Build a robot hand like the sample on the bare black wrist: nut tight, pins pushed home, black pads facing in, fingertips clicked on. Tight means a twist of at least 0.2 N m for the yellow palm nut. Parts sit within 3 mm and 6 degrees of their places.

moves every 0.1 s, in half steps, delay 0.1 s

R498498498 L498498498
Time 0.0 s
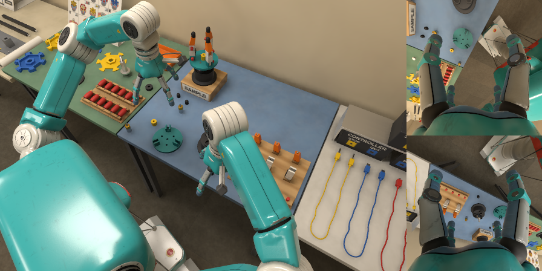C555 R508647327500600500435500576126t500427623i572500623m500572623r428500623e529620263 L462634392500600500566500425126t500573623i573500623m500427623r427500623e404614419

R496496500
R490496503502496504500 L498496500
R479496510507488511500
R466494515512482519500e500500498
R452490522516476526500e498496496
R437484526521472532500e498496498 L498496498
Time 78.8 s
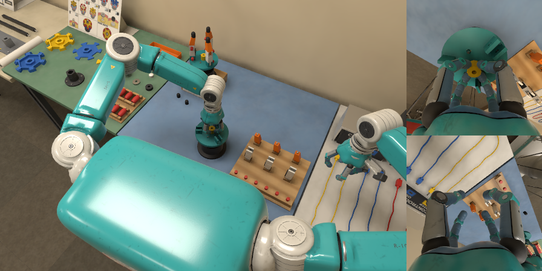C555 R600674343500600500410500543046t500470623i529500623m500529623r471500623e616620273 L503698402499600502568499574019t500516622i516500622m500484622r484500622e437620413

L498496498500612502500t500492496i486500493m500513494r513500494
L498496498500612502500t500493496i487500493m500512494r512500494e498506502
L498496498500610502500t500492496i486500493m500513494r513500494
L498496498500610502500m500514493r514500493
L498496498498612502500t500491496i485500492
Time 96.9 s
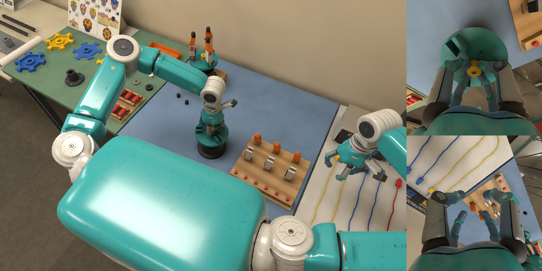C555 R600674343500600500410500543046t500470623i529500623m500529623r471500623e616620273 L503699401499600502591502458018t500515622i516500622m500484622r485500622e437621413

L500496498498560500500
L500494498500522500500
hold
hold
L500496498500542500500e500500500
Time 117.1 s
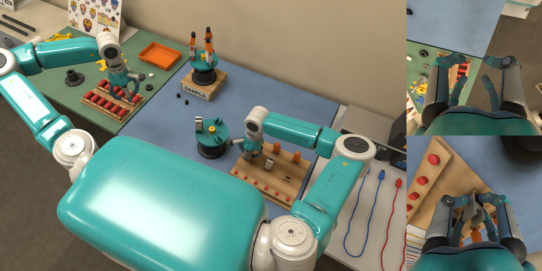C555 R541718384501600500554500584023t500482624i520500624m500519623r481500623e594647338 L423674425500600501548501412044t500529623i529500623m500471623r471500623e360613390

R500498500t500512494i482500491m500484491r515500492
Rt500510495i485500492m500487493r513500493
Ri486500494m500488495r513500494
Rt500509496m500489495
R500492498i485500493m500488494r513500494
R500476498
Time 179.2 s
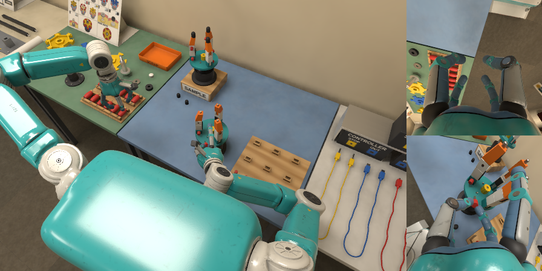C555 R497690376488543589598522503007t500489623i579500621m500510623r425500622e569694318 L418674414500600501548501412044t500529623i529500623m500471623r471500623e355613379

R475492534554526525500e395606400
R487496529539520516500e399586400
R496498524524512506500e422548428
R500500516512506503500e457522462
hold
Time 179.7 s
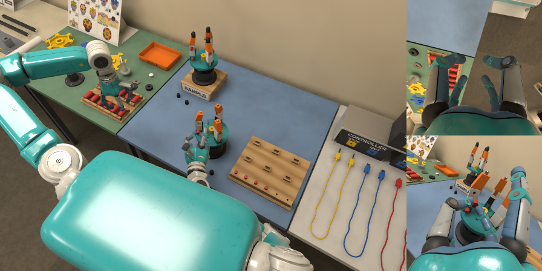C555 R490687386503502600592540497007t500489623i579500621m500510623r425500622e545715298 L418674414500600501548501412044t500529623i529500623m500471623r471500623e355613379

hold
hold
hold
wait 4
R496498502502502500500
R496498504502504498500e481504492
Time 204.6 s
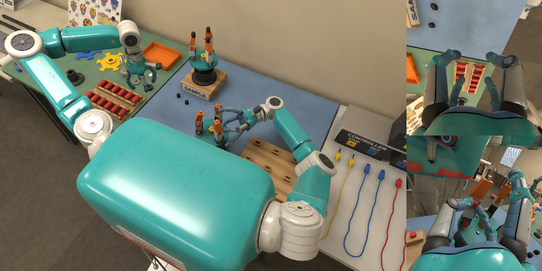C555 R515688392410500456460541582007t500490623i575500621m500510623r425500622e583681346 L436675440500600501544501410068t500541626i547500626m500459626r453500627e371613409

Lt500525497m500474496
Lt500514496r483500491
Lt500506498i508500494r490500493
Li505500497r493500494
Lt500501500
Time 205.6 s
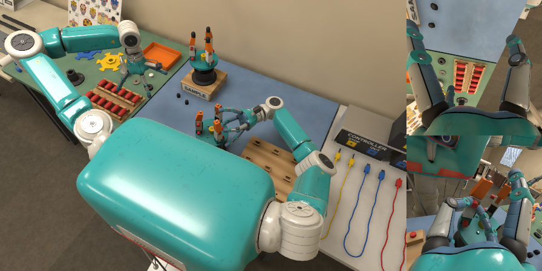C555 R515688392410500456460541582010t500488623i575500621m500511624r425500622e583681346 L436675440500600501544501410126t500573623i597500608m500427623r404500608e371613409

Rt500494500i506500497m500508500r494500497
R504496500t500495500i511500494m500506500r488500494 L502488496t500491500m500509500
R514494505i515500491r488500493 L505472492500498500500t500487500m500512500
R523492508502500498500i512500493r489500493 L524470478500490500500t500488500m500511500
R530490505505498494500i508500495r490500493 L550480457500478500500t500491500m500510500
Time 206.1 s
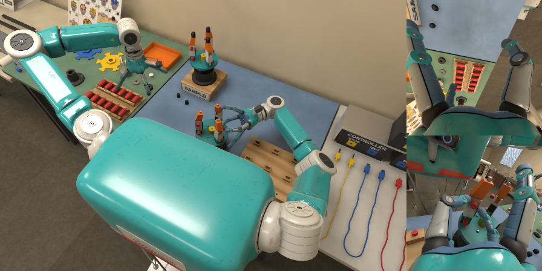C555 R516687393410500456460541582023t500482623i587500615m500519624r414500616e583681347 L437671439500600501545501411112t500562623i597500608m500437624r404500608e371613409

R546486498511496487500i506500495r492500493 L574490439500470500500t500494500m500511500
R565480490518494478500i505500496r494500495 L585494428500466500500t500495500m500511500
R584474480525492468500 L592496422500464500500t500495500m500511500e576476543
R599468471532490461500 L592498422500462500500t500494500m500511500e589472541
R606464464534488459500 L592496422500460500500t500493500m500511500
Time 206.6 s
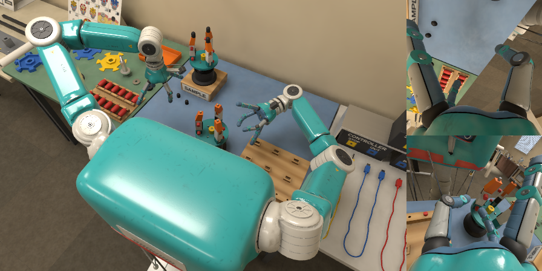C555 R534683391415525454463535586024t500482623i596500608m500519624r404500608e592672345 L459670422499600501569501428088t500553623i597500608m500452624r404500608e385609418

R604464458532488459500e570426458 L592496422500460500500t500492500m500512500
R601464451532488461500 L592496422500462498500t500492500m500512500
R601466447532488461500e562428438 L592498422500462498500t500493500m500512500
R600468443532488461500e557422431 L590496422500462500500t500489500m500513500
R598468441532488461500e552410419 L590496424500462500500t500488500m500513500
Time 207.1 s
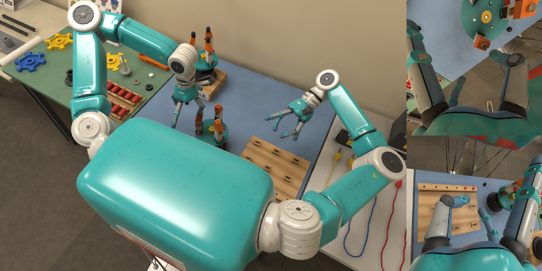C555 R563676378438567460464521591024t500482623i596500608m500519624r404500608e611652332 L485670401499600501590501457060t500541623i597500608m500468624r404500608e415602425

R596470437532488463500e543420412 L592498422500460498500t500488500m500509500
R595474435532488463500e535442403 L592498422500460498500t500488500m500507500
R595478435532488461500e526452398 L592498424500462498500t500488500m500504499
R595484433532490459500 L592498424500462498500t500497499i499500501m500508498r500500501
R588492438532490461500 L585510428500466498500t500490496i496500503m500517492r502500502e600494443
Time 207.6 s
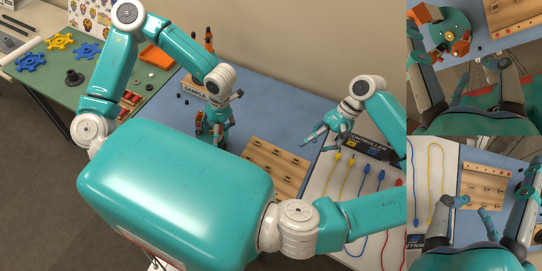C555 R590670361472594480459507591024t500482623i596500608m500519624r404500608e622634306 L510670380499600500600501492029t500523623i596500608m500480623r404500608e449597418

R577508447528490464500 L575534435500470498500t500497499i499500500m500503499r500500501e592506446
R560516462523492470500 L555558455500478498500t500490497i498500502m500509495r503500503
R540518480516494479500 L530576477500486500500t500502502i503500498m500491504r499500499
R521512492509496489500 L511586491t500502502
L502590498
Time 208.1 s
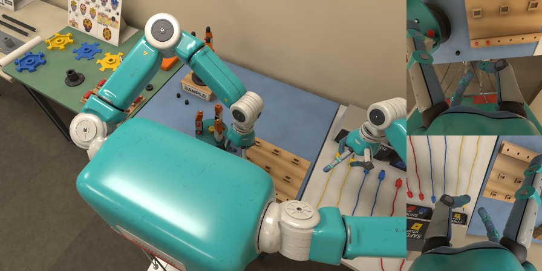C555 R608674351499600499454500589024t500482623i596500608m500519624r404500608e622626281 L525685367499600500599501513016t500517622i596500609m500488621r406500610e471601406

L498588498t500501501
L498584498r497500497
L500570500500500498500
L500548500
L500526500
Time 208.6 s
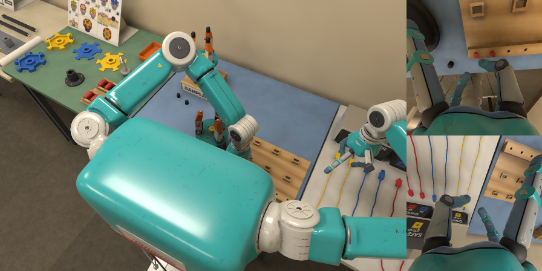C555 R608674351500600500453500588024t500482623i596500608m500519624r404500608e622626280 L525708367500600500599500513024t500519623i597500608m500482623r406500610e479614406

hold
L498498498
hold
hold
hold
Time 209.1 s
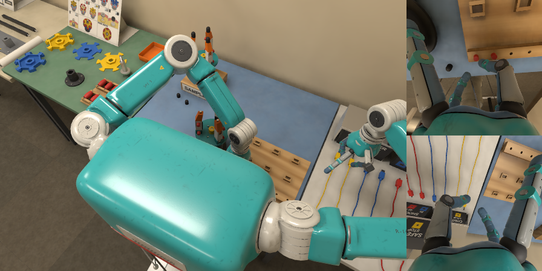C555 R608674351500600500453500588024t500482623i596500608m500519624r404500608e622626280 L525710367500600500599500513024t500519623i597500608m500482623r406500610e480616406

hold
hold
hold
hold
L504510498
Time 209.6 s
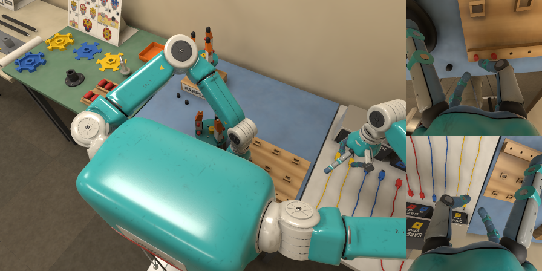C555 R608674351500600500453500588024t500482623i596500608m500519624r404500608e622626280 L525710367500600500599500513024t500519623i597500608m500482623r406500610e480616406

L506524497498500500500
L504532496
L502534498
L500530498
L498522498t500495500m500505500r498500498
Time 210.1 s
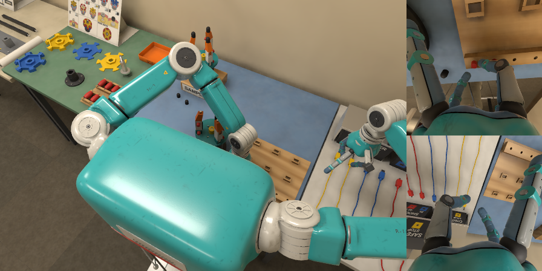C555 R608674351500600500453500588024t500482623i596500608m500519624r404500608e622626280 L526718367500600499599500513024t500519623i597500608m500482623r406500610e482621405

L498512500e502516502
L500502500t500495500m500506500e500508502
Lt500495500m500506500e498504504
L500496498t500495500m500506500
Lt500495500m500506500
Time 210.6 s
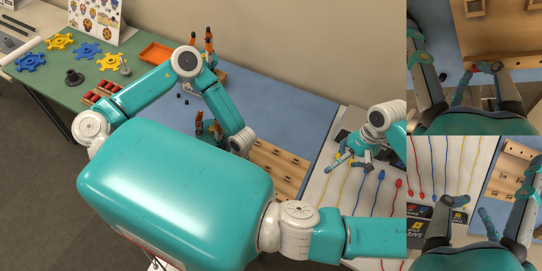C555 R608674351500600500453500588024t500482623i596500608m500519624r404500608e622626280 L526721367500600500599500513011t500512623i597500608m500488624r406500610e482625405

Lt500498499m500504498
Lt500495496i498500501m500509494r499500499
Lt500492494i495500504m500514491r502500502
Lt500490494i493500506m500514491r505500504
Lt500491495i494500505m500513493r506500504
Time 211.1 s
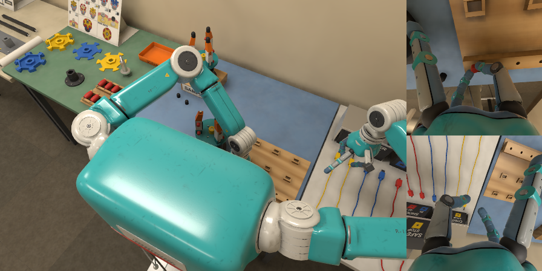C555 R608674351500600500453500588024t500482623i596500608m500519624r404500608e622626280 L526721367500600500599500513008t500511623i592500613m500490623r407500612e482625405

L500494500i496500503r506500504
L498480500i497500502r506500504
L498466498i497500502r506500504
L500456500
L504446502498500498500i498500501r505500503
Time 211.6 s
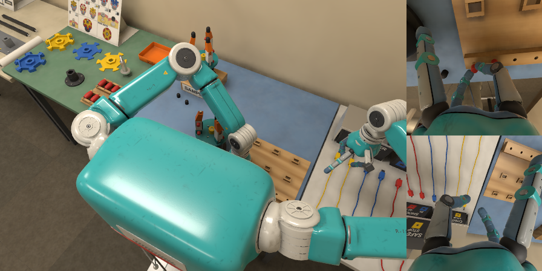C555 R608674351500600500453500588024t500482623i596500608m500519624r404500608e622626280 L526716367500600500599500513008t500511623i585500617m500490623r416500618e481622406

L509432511493498491500
L514418519487496487500i498500501
L515404534480494482500i497500502r502500501
L509394549476492478500
L498394564472490473500
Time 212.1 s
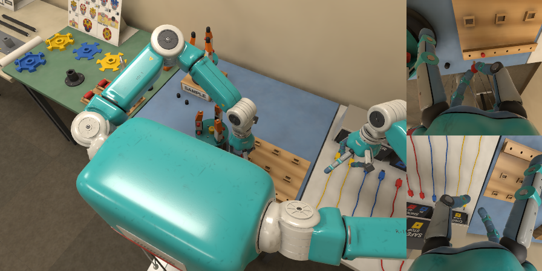C555 R608674351500600500453500588024t500482623i596500608m500519624r404500608e622626280 L530698371510599490598492517008t500511623i583500619m500490623r420500620e471614413

L489402573471490471500
L478412582471490471500
L472420588469490469500
L463430593467490467500
L454440598465490465500
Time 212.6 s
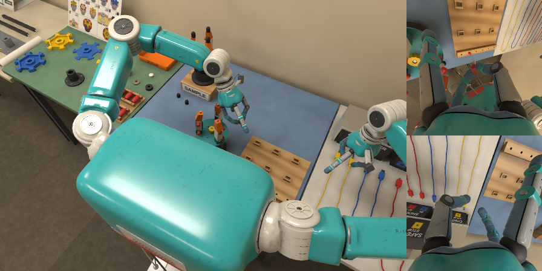C555 R608674351500600500453500588024t500482623i596500608m500519624r404500608e622626280 L525671394540584464590471532008t500511623i581500620m500490623r421500621e438616430

L446452601463488462500
L440468601462488460500
L431492596456486456500
L424520585452484453500e400614476
L427556553452484453500e413624464
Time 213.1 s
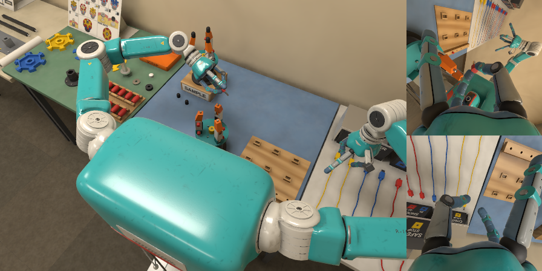C555 R608674351500600500453500588024t500482623i596500608m500519624r404500608e622626280 L510663421571545447570457557008t500511623i581500620m500490623r421500621e404638432

L436586516456486456500e430634451
L455594486465490465500e453622449
L473584469476494476500
L491558467487496487500
L502530476493498493500
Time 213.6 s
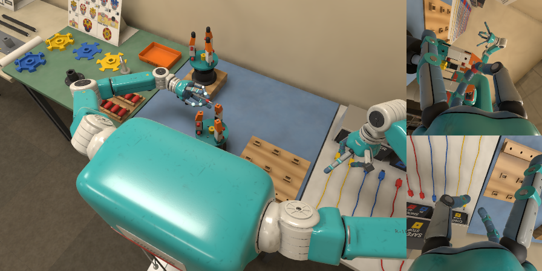C555 R608674351500600500453500588024t500482623i596500608m500519624r404500608e622626280 L497684422585503447550459577008t500511623i581500620m500490623r421500621e388669421

L503510486
L503502494
L500498498500500500500
hold
hold
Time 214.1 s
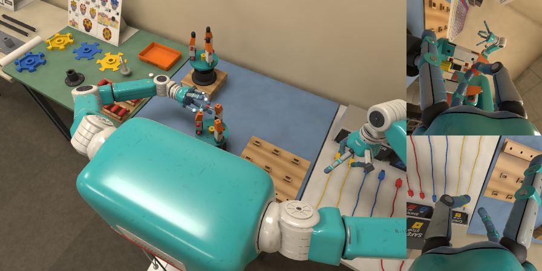C555 R608674351500600500453500588024t500482623i596500608m500519624r404500608e622626280 L497687420585500447548460578008t500511623i581500620m500490623r421500621e387674418

hold
hold
hold
hold
L502500498498500496500
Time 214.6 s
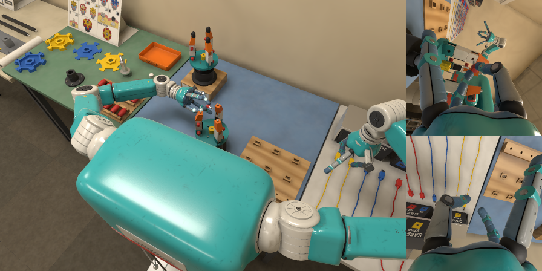C555 R608674351500600500453500588024t500482623i596500608m500519624r404500608e622626280 L497687420585500447548460578008t500511623i581500620m500490623r421500621e387674418

L504504498499502494500
L507502495
L509498491
L511496491
L511496491
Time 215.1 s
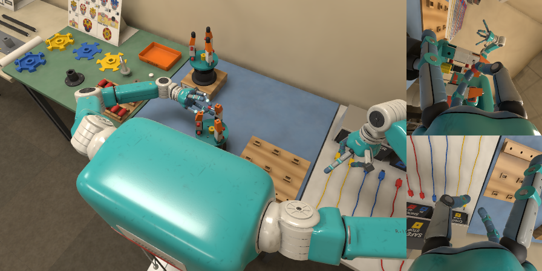C555 R608674351500600500453500588024t500482623i596500608m500519624r404500608e622626280 L499688419585497447548459578008t500511623i581500620m500490623r421500621e389676418

L507496493
L502498496
hold
hold
hold
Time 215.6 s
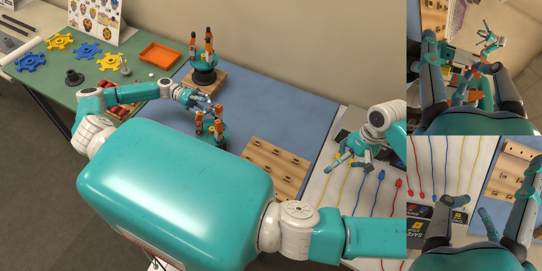C555 R608674351500600500453500588024t500482623i596500608m500519624r404500608e622626280 L501688418584497447548459578008t500511623i581500620m500490623r421500621e390677418

L494496501
L489496505
L489496505
L494494499
hold
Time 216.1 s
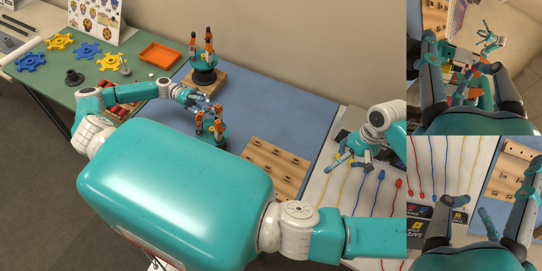C555 R608674351500600500453500588024t500482623i596500608m500519624r404500608e622626280 L499688419585497447548459578008t500511623i581500620m500490623r421500621e389676418

L502496496
L507498495
L509496493
L507496495
hold
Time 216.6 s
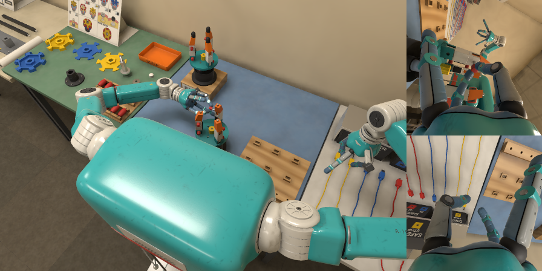C555 R608674351500600500453500588024t500482623i596500608m500519624r404500608e622626280 L500688418584497447548459578008t500511623i581500620m500490623r421500621e390676418

hold
hold
hold
hold
hold
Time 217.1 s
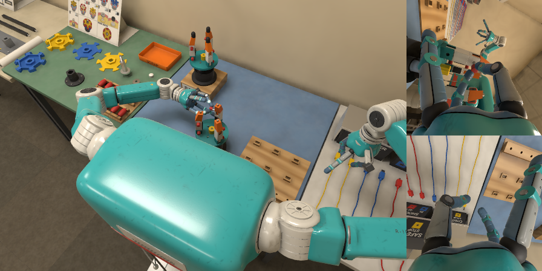C555 R608674351500600500453500588024t500482623i596500608m500519624r404500608e622626280 L500688418584497447548459578008t500511623i581500620m500490623r421500621e390676418

L505496494
L509496491
L513496489
L513496491
L513496491
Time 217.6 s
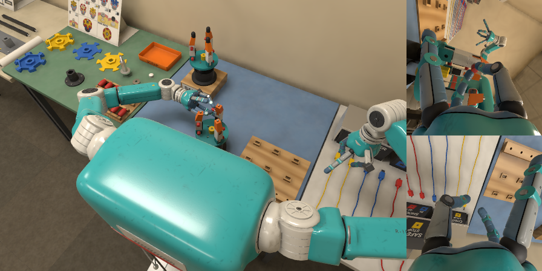C555 R608674351500600500453500588024t500482623i596500608m500519624r404500608e622626280 L503688416584497446548459578008t500511623i581500620m500490623r421500621e391677418

L511496491
L507496493
hold
hold
hold
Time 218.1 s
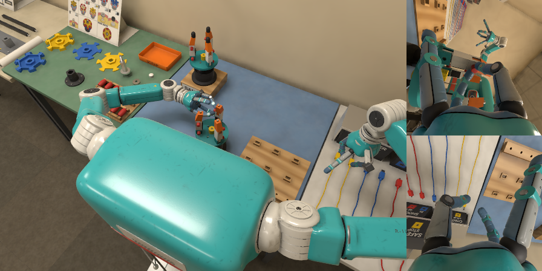C555 R608674351500600500453500588024t500482623i596500608m500519624r404500608e622626280 L504688415585497447548459578008t500511623i581500620m500490623r421500621e392677419

L500496498t500496498m500506497
Lt500501500m500501500
Lt500502500m500498500
Lt500503500m500497500
Lt500503500m500496500
